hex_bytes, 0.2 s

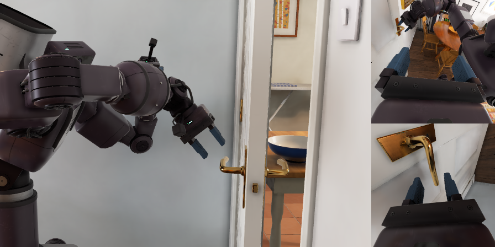R 74 280 1153, 63 77 -8, -76 64 10, 46. L -138 129 1586, 1 8 -100, -100 -5 -2, 94. Camera 1340, 0 19 98, 100 -2 0

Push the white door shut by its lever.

7C580B97780080080182B8008008027FF800800000
